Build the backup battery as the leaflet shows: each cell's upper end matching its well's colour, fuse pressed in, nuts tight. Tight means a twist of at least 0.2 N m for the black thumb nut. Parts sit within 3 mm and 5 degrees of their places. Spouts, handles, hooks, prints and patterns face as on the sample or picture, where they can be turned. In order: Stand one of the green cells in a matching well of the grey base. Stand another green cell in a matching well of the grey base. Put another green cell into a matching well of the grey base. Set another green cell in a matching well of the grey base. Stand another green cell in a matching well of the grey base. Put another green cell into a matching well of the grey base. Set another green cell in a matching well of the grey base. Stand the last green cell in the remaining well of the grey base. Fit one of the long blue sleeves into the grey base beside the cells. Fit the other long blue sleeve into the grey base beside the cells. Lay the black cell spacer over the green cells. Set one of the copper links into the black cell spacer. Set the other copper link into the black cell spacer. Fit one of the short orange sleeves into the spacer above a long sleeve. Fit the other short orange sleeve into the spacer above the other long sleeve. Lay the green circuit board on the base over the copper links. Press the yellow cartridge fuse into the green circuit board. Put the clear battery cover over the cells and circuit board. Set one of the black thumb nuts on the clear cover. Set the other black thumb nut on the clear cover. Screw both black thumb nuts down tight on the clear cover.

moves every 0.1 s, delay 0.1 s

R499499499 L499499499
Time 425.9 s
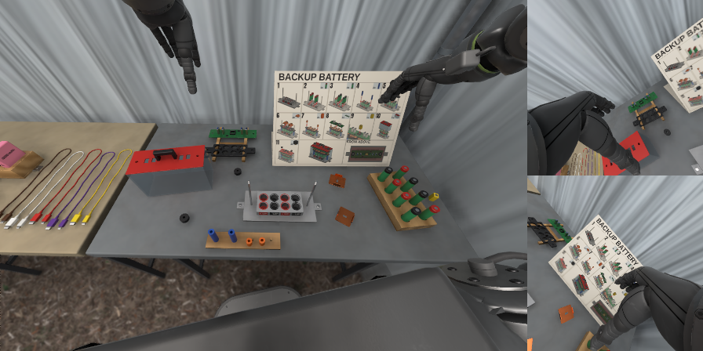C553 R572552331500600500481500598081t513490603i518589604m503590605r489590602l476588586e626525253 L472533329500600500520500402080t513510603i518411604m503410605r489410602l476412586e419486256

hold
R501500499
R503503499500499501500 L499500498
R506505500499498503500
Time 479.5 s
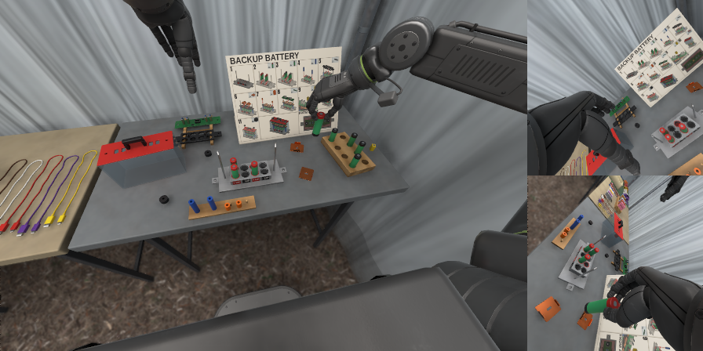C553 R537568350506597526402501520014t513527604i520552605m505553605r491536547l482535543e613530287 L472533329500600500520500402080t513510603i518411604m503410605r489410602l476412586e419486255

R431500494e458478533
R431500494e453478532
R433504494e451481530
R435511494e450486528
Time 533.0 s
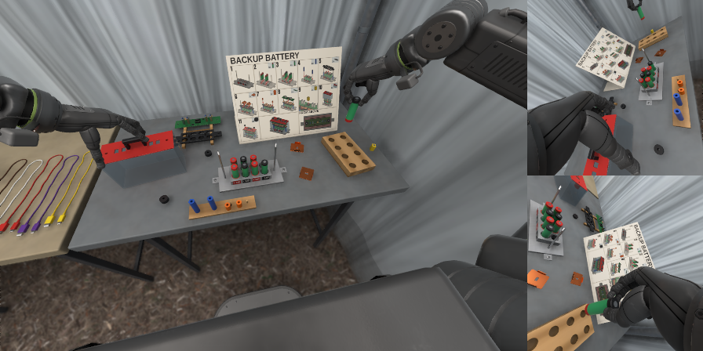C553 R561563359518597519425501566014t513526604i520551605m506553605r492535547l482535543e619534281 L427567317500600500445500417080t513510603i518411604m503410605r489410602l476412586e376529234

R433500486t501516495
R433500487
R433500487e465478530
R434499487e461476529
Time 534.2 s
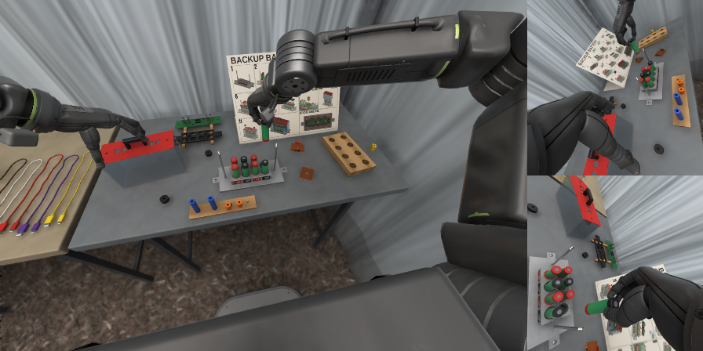C553 R502574348518597519425501566013t513527604i520551604m505553605r492536547l482535543e585520307 L427567317500600500445500417080t513510603i518411604m503410605r489410602l476412586e377529233

R501528498
R501514498
Rt500510497i499496499m500493497
hold
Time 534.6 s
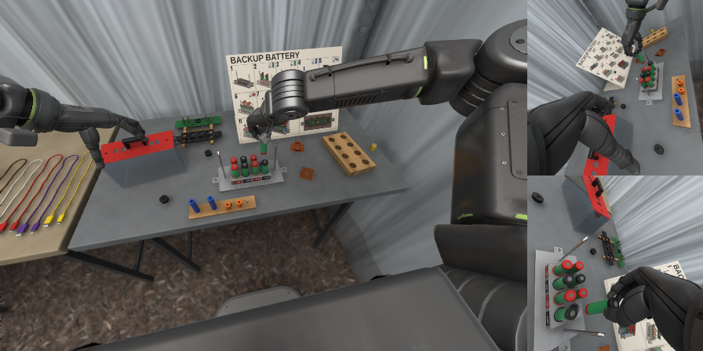C553 R501585348517597519425500566013t513527604i520551604m505553605r492536547l482535543e584525309 L427567317500600500445500417080t513510603i518411604m503410605r489410602l476412586e377529233

hold
Rt500510497
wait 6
R502499500
hold
hold
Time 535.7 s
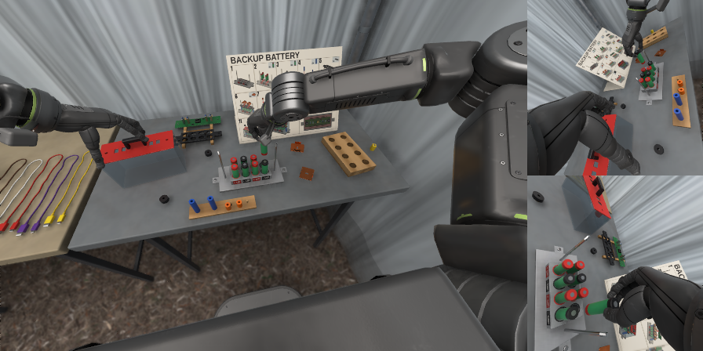C553 R502586348517597519425500566014t513526604i520552605m505553605r492536547l482535543e584525309 L427567317500600500445500417080t513510603i518411604m503410605r489410602l476412586e377529233

hold
hold
R501502499498500503500
R501506500497500505500
R501515500497500505500
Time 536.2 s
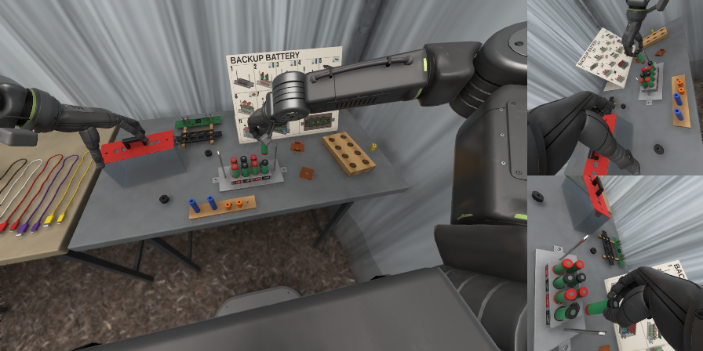C553 R502586348516597519425500566014t513526604i520552605m505553605r492536547l482535543e585525309 L427567317500600500445500417080t513510603i518411604m503410605r489410602l476412586e377529233

R501522500
R500528499
R500529499
R501523499e498511504
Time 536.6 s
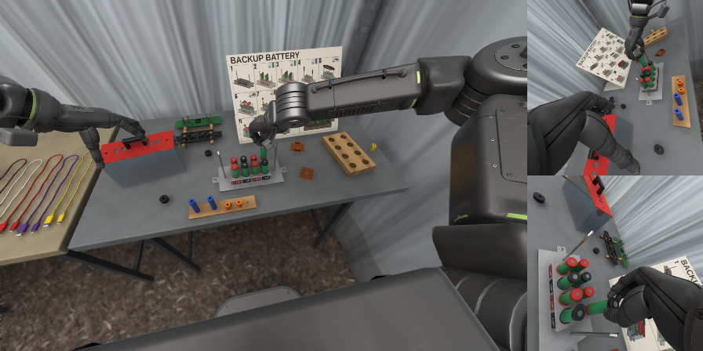C553 R502592349512598516425499566014t513526604i520552605m505553605r492536547l482535543e586530310 L427567317500600500445500417080t513510603i518411604m503410605r489410602l476412586e377529233

R501516499e497507503
R501510499e498504502
R501509498
R500510499
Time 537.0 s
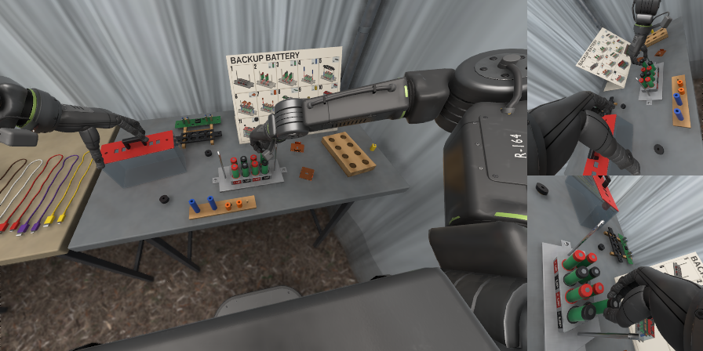C553 R502599349512598516425499566014t513526604i520552605m505553605r492536547l482535543e585533311 L427567317500600500445500417080t513510603i518411604m503410605r489410602l476412586e377529233

R500512499
R501513499
R501511499
R501507499
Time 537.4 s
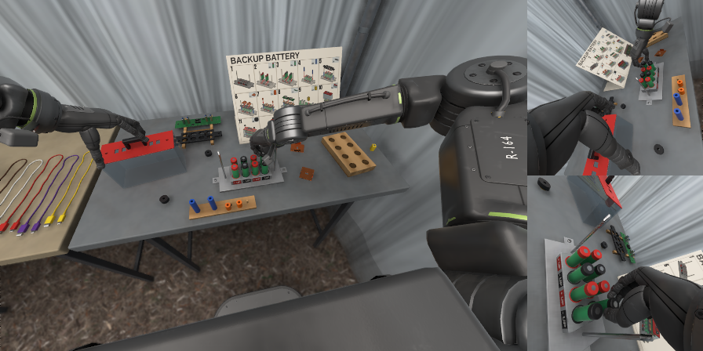C553 R502603348512598516425499566014t513526604i520552605m505553605r492536547l482535543e584536312 L427567317500600500445500417080t513510603i518411604m503410605r489410602l476412586e377529233

hold
hold
hold
hold
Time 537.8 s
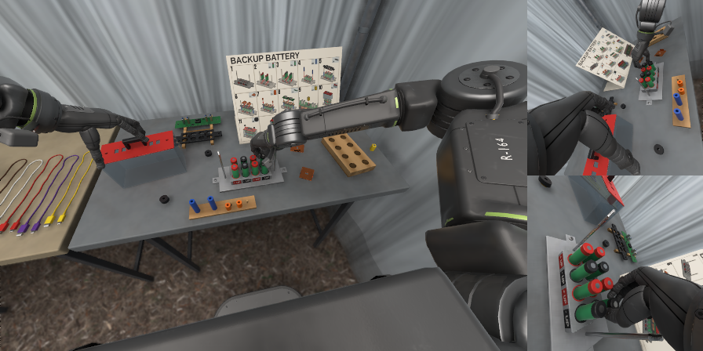C553 R502605349512598516425499566014t513526604i520552605m505553605r492536547l482535543e584537312 L427567317500600500445500417080t513510603i518411604m503410605r489410602l476412586e377529233

Rt500505499i500497499m500497499
Rt501500500i500499500m500499500
Rt500499500i500501500m500501500
Rt500499500i500502500m500502500
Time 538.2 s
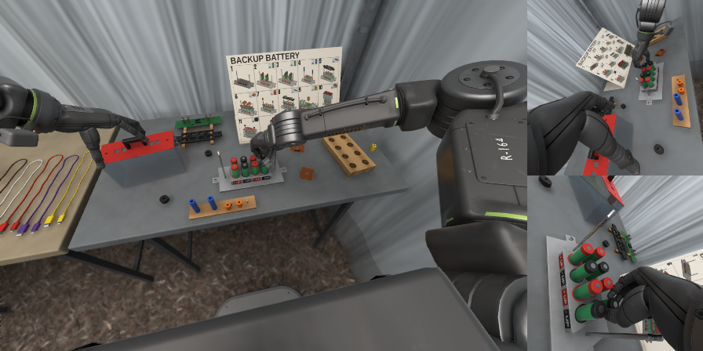C553 R502605349512598516425499566016t513525605i520552605m505554605r492536547l482535543e584537312 L427567317500600500445500417080t513510603i518411604m503410605r489410602l476412586e377529233

Rt500498500i500503500m500503500
Rt500497500i500503500m500503500
Rt500496500i500505500m500503500
Ri500503500
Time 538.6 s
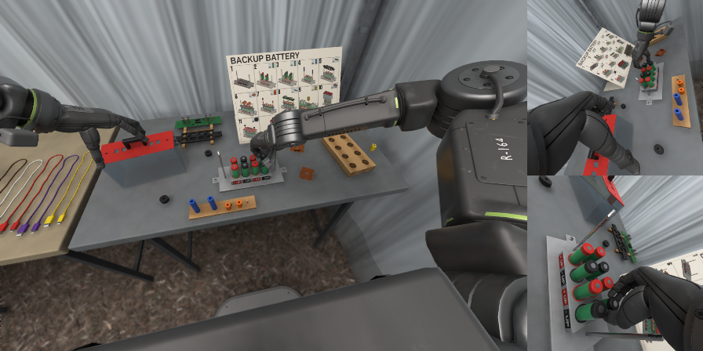C553 R502605348512598516425499566021t512522604i520555605m505557605r492536547l482535543e584537312 L427567317500600500445500417080t513510603i518411604m503410605r489410602l476412586e377529233

hold
hold
hold
hold
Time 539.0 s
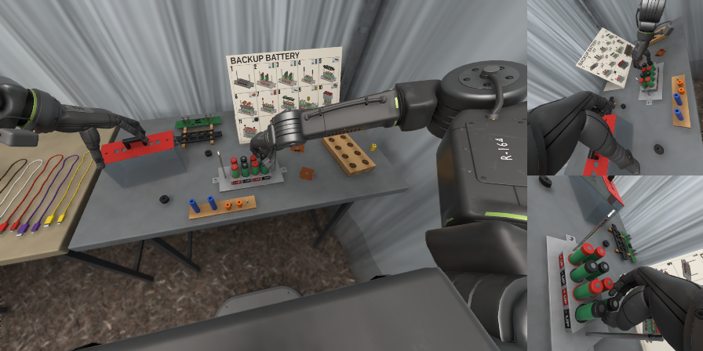C553 R502605348512598516425499566026t512520604i520558605m505559605r492536547l482535543e584537312 L427567317500600500445500417080t513510603i518411604m503410605r489410602l476412586e377529233

hold
hold
R501495499
R501489499
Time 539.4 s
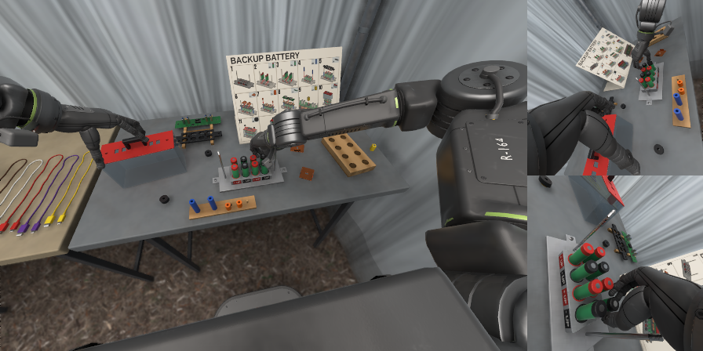C553 R502605348512598516425499566026t512520604i520558605m505559605r492536547l482535543e584537312 L427567317500600500445500417080t513510603i518411604m503410605r489410602l476412586e377529233

R501478499
R500467499
R500463499r500499501l500500501e502478494
R500467499i500501500r500498503l501498502
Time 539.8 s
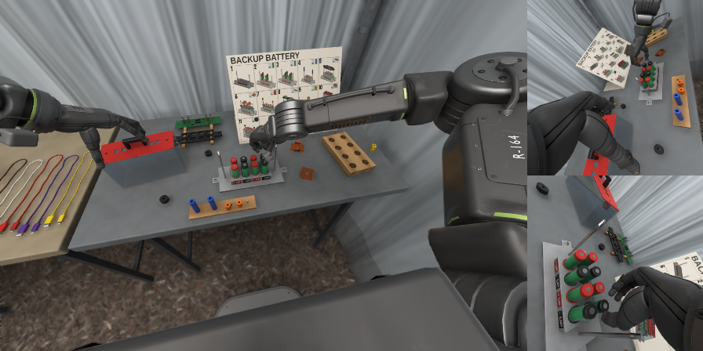C553 R502598348512598516425498566026t513520604i520558605m505559605r492536547l482535543e585534311 L427567317500600500445500417080t513510603i518411604m503410605r489410602l476412586e377529233

R501477499r500499505l500499504
R501487499m501500500r500499504l500499503
hold
Rr500500502l500500503
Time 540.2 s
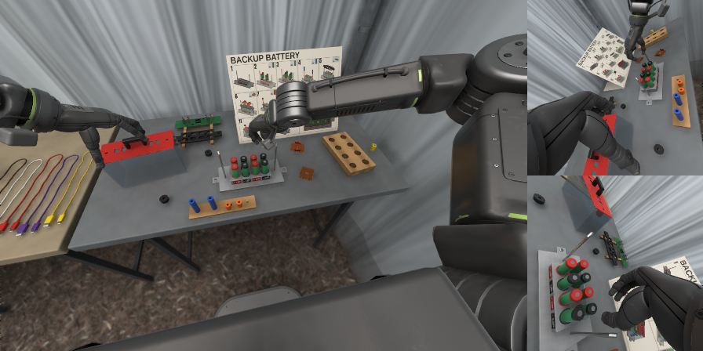C553 R502590348512598516425499566026t512520604i520558605m505559605r492534552l482533546e586528310 L427567317500600500445500417080t513510603i518411604m503410605r489410602l476412586e377529233

Rr500500502
hold
Ri500501501r500500501
Rt500497501i500505502m499497498r500500501
Rt500488502i498515502m499486488
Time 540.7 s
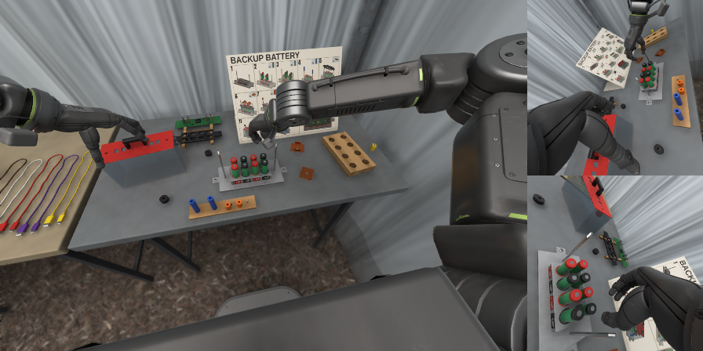C553 R502590348512598516425499566027t512520604i520559605m506559605r492534554l482533549e586528310 L427567317500600500445500417080t513510603i518411604m503410605r489410602l476412586e377529233

Rt500478501i496523500m499480474r500500501l501500501
Rt500475498i495524497m500482467
Rt501481497i495515497m501492474
Rt500490497m501498484
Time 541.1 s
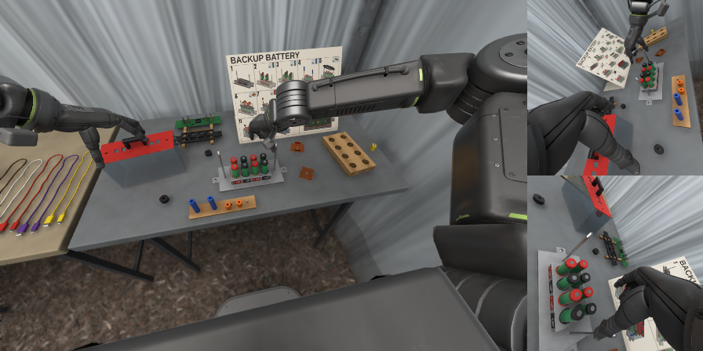C553 R502590348512598516425499566052t512496605i516585605m504537575r492534555l482533550e586528310 L427567317500600500445500417080t513510603i518411604m503410605r489410602l476412586e377529233

Ri498502499m500500492
Rm500500496
hold
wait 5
R494499493498500502500t500505502i500498501
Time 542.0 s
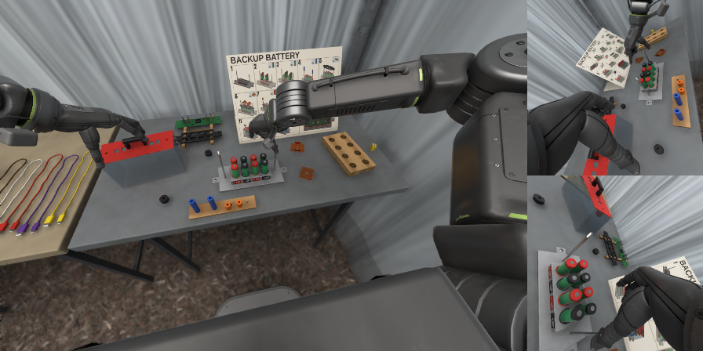C553 R502590348512598516425499566060t512490603i513587604m505536563r492534555l482533550e586528310 L427567317500600500445500417080t513510603i518411604m503410605r489410602l476412586e377529233

R487498485495500505500t501513502i500493501
R475496473491500508500t501516501i500488501
R465495462487500511500t500512500i500488500
R458495455485500513500t500509499i500490499e479502509
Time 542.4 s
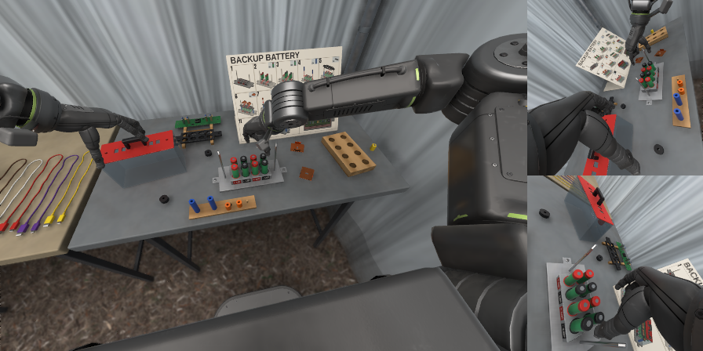C553 R496589343507599510425498566041t513503605i513577606m505536563r492534555l482533550e584529310 L427567317500600500445500417080t513510603i518411604m503410605r489410602l476412586e377529233

R455495451483500514500t500510500i500489500e478502509
R453497450483500514500t500512500i500488500
R454501451483500514500t500504500i500497500m500500499
R459513456482499515500t500509499i500492499m500500498r500500499l500500499
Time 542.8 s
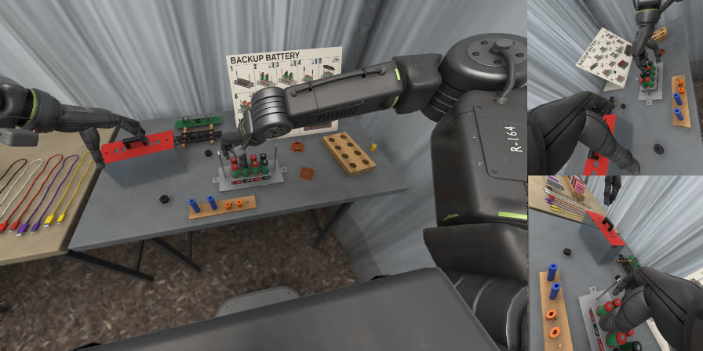C553 R481588326491599491425499566022t513515605i513563605m505536563r492534555l482533550e578529313 L427567317500600500445500417080t513510603i518411604m503410605r489410602l476412586e377529233

R466525463483499514500t500501500i500496500m500501500r500500501l500499500
R477531474487500511500t500503500m500500501
R487529484492500507500t500505499i500495499m500500501r499500500
R495519493496500504500t500501500i499500500r499500500
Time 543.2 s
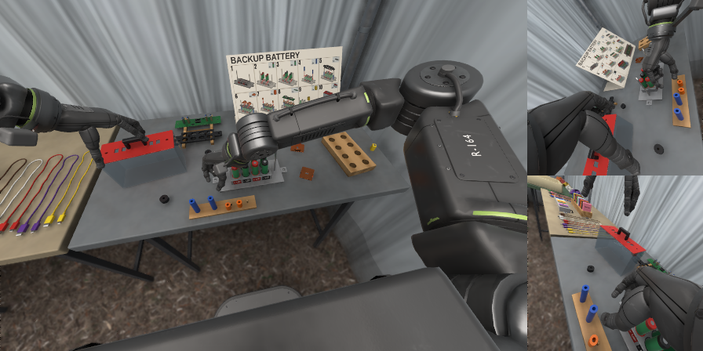C553 R469596314478594474425501566017t513519604i513560605m505537562r492534556l482532550e571538317 L427567317500600500445500417080t513510603i518411604m503410605r489410602l476412586e377529233

Ri500501500r500500499
R501503498r501500500
hold
hold
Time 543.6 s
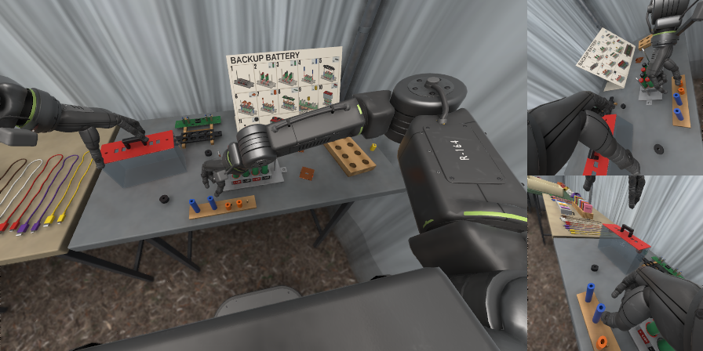C553 R468600313476593472425501566016t513520604i513559605m505536562r492534555l482532550e570543318 L427567317500600500445500417080t513510603i518411604m503410605r489410602l476412586e377529233

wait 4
R499505498
R498510497e495505501
R496515496e494509502 Le501496501
R496516495e493511502
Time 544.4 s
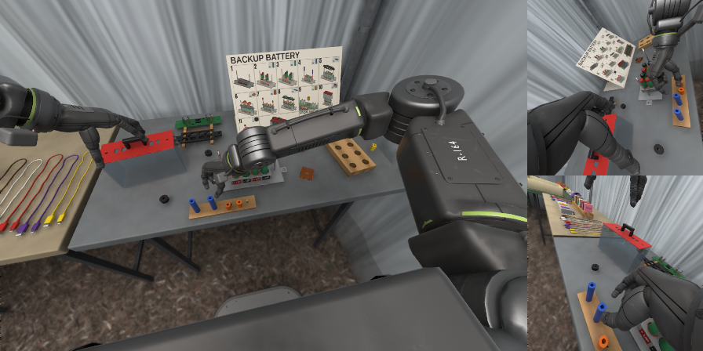C553 R468601313476593472425501566016t513519604i513560605m505536562r492534555l482532550e570544318 L427567317500600500445500417080t513510603i518411604m503410605r489410602l476412586e377529233

R497515495e494511502
R498514495
hold
hold
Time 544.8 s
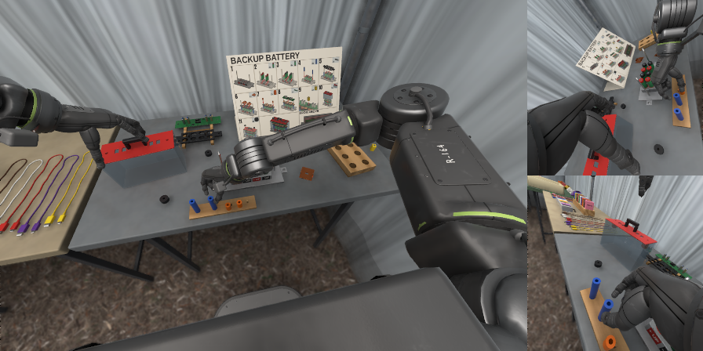C553 R466607312476593472425500566016t513519604i513560605m505536562r492534555l482532550e568548318 L427567317500600500445500417080t513510603i518411604m503410605r489410602l476412586e377528233

R500501499
hold
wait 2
Rt500505500i500496500
hold
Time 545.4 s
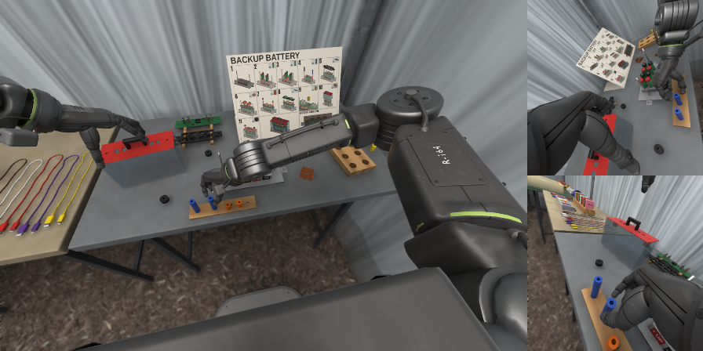C553 R466608311476593472425500566016t513519604i513560605m505536562r492534555l482532550e567549318 L427567317500600500445500417080t513510603i518411604m503410605r489410602l476412586e377528233

Ri500496500
Rt500504500i500496500
Ri500496500
Rt500501500i500499500
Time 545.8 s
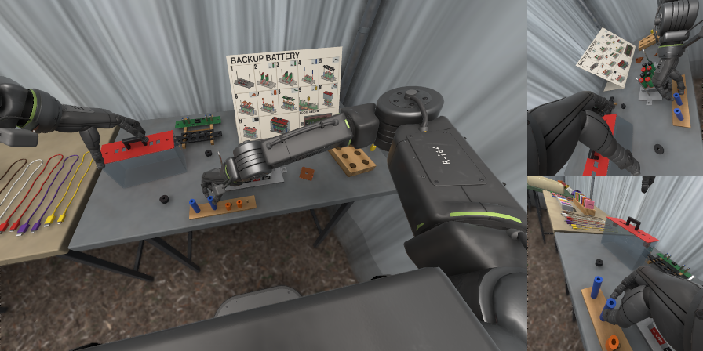C553 R466608311476593472425500566009t513525604i513555605m505536562r492534555l482532550e567549318 L427567317500600500445500417080t513510603i518411604m503410605r489410602l476412586e377528233

Rt500506498i500494498m500500499r499500499l500501499
Rt501512496i502488496m500500497r500500497l500500498
Rt501514495i502486495l501500498
Rm500500497l501500498
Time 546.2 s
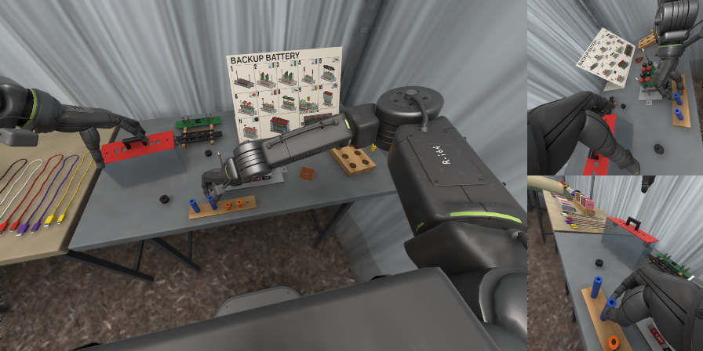C553 R466608311476593472425500566004t513528604i513552605m505536561r492534554l482533549e567549318 L427567317500600500445500417080t513510603i518411604m503410605r489410602l476412586e377528233

R501496499t501512496m500500497r500500498l501500498
R501489499i502488496r500500498l500500498
R501480499m500500497r500500498l500500498
R501472499
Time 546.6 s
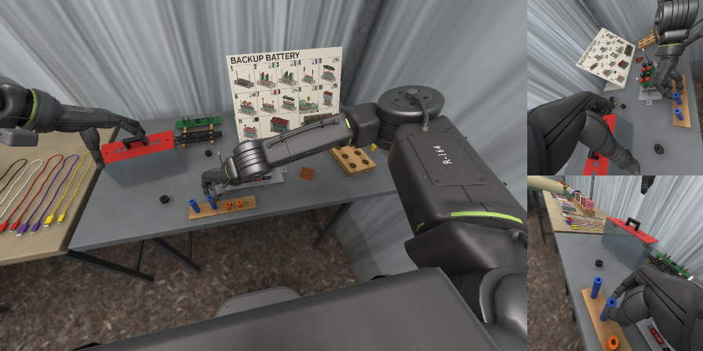C553 R466607311476593472425501566003t513529603i513551604m505537558r492534551l483533546e567548318 L427567317500600500445500417080t513510603i518411604m503410605r489410602l476412586e377528233

R501461499500500501500t502512496m500500497r499500498l500501498
R501449499e504465496
R503440500
R505435502m500501498r500501498l500501499
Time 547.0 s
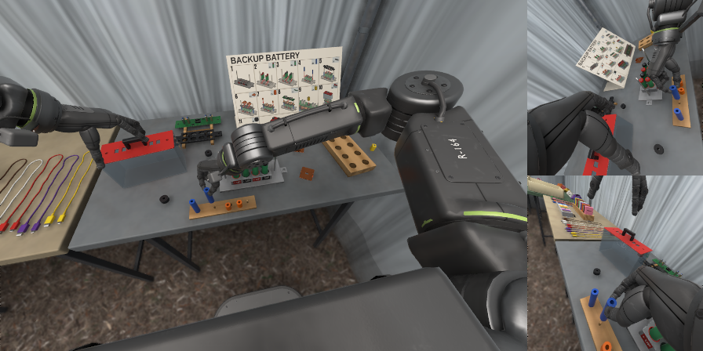C553 R466595311475593472425500566003t512529603i514551605m505537554r492533549l482534544e569541318 L427567317500600500445500417080t513510603i518411604m503410605r489410602l476412586e377528233

R514441509500500500500
R528455520
R541471530
R549484537e545503484
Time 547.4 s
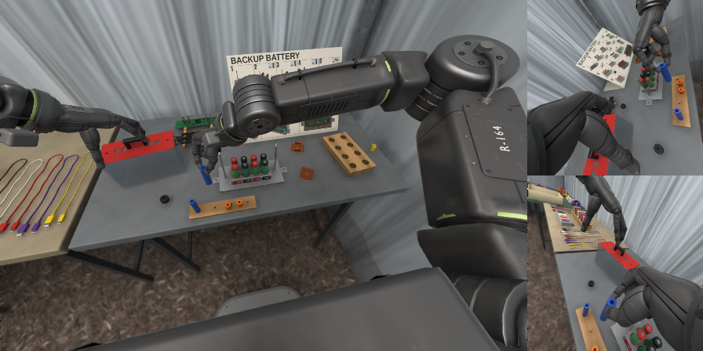C553 R470576314475593472425500566003t513529603i514551605m505538553r492534548l482534543e574530315 L427567317500600500445500417080t513510603i518411604m503410605r489410602l476412586e377528233

R552493540
R553497541
R554498541
R554498541
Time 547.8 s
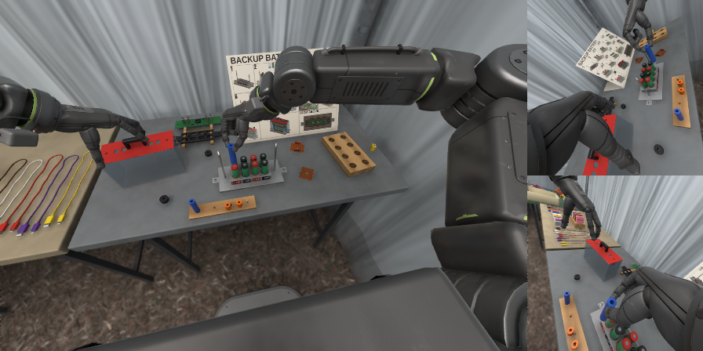C553 R486572327475593472425500566003t513529603i514551605m505538553r492534548l482534543e589532309 L427567317500600500445500417080t513510603i518411604m503410605r489410602l476412586e377528233

R553498540
R552498539t503512496r500501499e521510487
R544501533
R533504524
